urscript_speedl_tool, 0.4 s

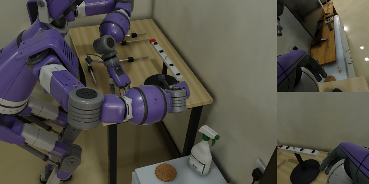R 150 803 961, -42 67 62, 83 0 56, 39, tips 15 20 125, 21 74 126, 4 74 125, -12 75 122. L -38 913 1046, 0 100 0, -68 0 73, 42, tips 15 -18 125, 23 -75 126, 7 -75 125, -10 -40 66. Base. Camera 997, 3 65 76, 100 -5 0

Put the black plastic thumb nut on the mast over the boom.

speedl(in_tool([-0.001, 0.006, 0.001, 0.00, 0.00, 0.00]), a=5) # right
rq_move(150) # right
set_thumb([0.000, 0.000, 0.000]) # right
set_index([0.000, 0.000, 0.000]) # right
set_middle([0.000, 0.000, 0.000]) # right
set_ring([0.000, 0.000, 0.000]) # right
speedl(in_tool([0.002, -0.001, 0.008, 0.00, 0.00, 0.03]), a=5) # left
rq_move(142) # left
set_thumb([0.000, 0.000, 0.000]) # left
set_index([0.000, 0.000, 0.000]) # left
set_middle([0.000, 0.000, 0.000]) # left
set_ring([0.000, 0.000, 0.000]) # left
set_base([0.000, 0.000, 0.000])
